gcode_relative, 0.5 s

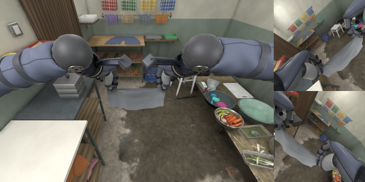R 491 -95 438, 9 4 -100, 99 13 9, 1, tips 14 42 122, 23 58 125, 6 57 124, -10 43 56, -22 42 51. L 490 92 438, 9 -3 -100, -99 14 -9, 0, tips 17 -42 122, 23 -57 125, 6 -56 124, -10 -43 56, -22 -42 51. Base. Head 0 40. Camera 135 -1 722, 77 0 -64, 0 -100 0

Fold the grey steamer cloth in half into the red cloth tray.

T1 G91 G1 X-0.7 Y1.0 Z-0.2 A0.0 B0.0 C0.0 S0.0
T2 G91 G1 X0.1 Y1.2 Z0.0
M100 (base) 0.0 0.0 -1.0
